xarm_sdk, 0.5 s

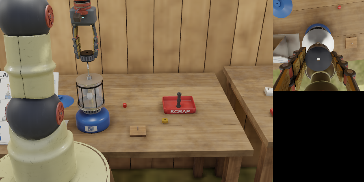R 598 -18 345, 0 0 -100, -4 -100 0, 54. Base. Camera -600 -268 825, 88 4 -48, 4 -100 -1
arm.set_servo_cartesian([597.6, -18.2, 344.9, 179.8, -0.3, -2.1])
arm.set_gripper_position(348)
base.move(0.0, 0.0, 0.0)

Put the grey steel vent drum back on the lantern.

arm.set_servo_cartesian([597.7, -17.8, 304.7, 179.8, -0.2, -2.1])
arm.set_gripper_position(293)
